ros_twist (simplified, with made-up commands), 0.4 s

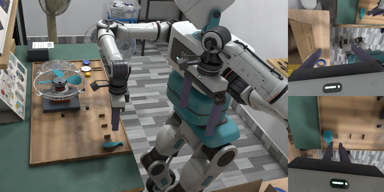R 424 0 86, 0 -1 -100, -29 -96 1, 25. L 281 279 307, 0 0 -100, 0 -100 0, 128. Base. Camera 788 803 865, -42 -70 -58, -89 45 10

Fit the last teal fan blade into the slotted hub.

right_twist: {linear: {x: -0.039, y: 0.094, z: -0.041}, angular: {x: -0.01, y: 0.01, z: 0.25}}
right_gripper: {position: 0.025}
left_twist: {linear: {x: 0.000, y: 0.000, z: 0.000}, angular: {x: 0.00, y: 0.00, z: 0.00}}
left_gripper: {position: 0.128}
cmd_vel: {linear: {x: 0.000, y: 0.000}, angular: {z: 0.000}}
